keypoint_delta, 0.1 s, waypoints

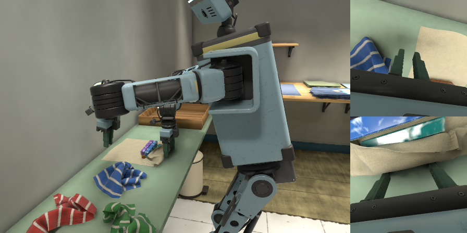R -43 527 1052, 0 100 -1, 29 1 96, 84. L -302 442 976, -17 98 5, 29 0 96, 20. Base. Camera 548, -1 32 95, 100 3 0

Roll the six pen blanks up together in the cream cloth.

R484491505501500499501501499 L500500500501500500501500500 B500500500
